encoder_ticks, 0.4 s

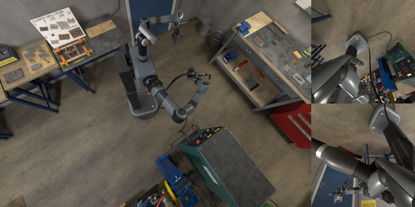R joints 73 93 -87 113 -9 58 -70, 482 -97 328, 20 97 16, -46 24 -86, 0, tips 16 37 120, 23 45 122, 6 44 120, -13 48 121. L joints 28 76 -23 80 -48 106 -72, 474 275 290, -11 -99 -4, 37 -8 93, 71, tips 17 13 122, 29 -105 124, 6 -44 74, -13 -41 66. Torso joints 704. Base. Camera -57 -567 1227, 13 25 -96, 96 -26 7
2875,3104,1060,3335,1942,2708,1256,0,16,37,120,23,45,122,6,44,120,-13,48,121,2370,2912,1787,2960,1499,3257,1232,71,17,13,122,29,-105,124,6,-44,74,-13,-41,66,704,0,0,2048

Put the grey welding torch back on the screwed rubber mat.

2880,3109,1060,3338,1934,2708,1265,0,21,60,111,21,19,106,6,40,118,-13,48,121,2365,2914,1790,2966,1501,3255,1233,71,17,13,122,29,-106,124,6,-44,75,-13,-41,66,704,129,-12,1919
